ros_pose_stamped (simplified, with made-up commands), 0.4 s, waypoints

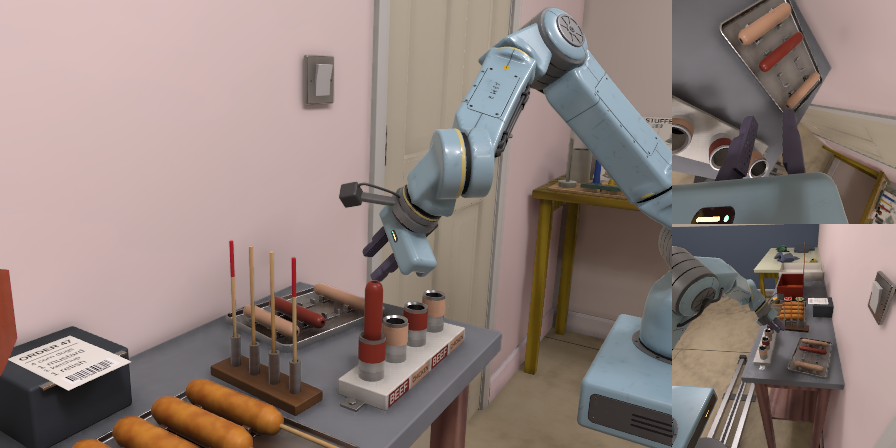R 450 381 138, 67 -9 -73, 62 -47 63, 31. Base. Camera 36 1100 386, 54 -81 -24, -83 -56 1
pose: {position: {x: 0.4498, y: 0.3813, z: 0.1381}, orientation: {x: 0.806, y: 0.466, z: 0.289, w: 0.222}}
gripper: {position: 0.0306}
base: {forward: 0.0000, left: 0.0000, turn_left: 0.000}

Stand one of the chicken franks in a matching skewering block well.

pose: {position: {x: 0.5086, y: 0.3163, z: 0.1051}, orientation: {x: 0.940, y: 0.113, z: 0.308, w: 0.097}}
base: {forward: 0.0000, left: 0.0001, turn_left: 0.000}
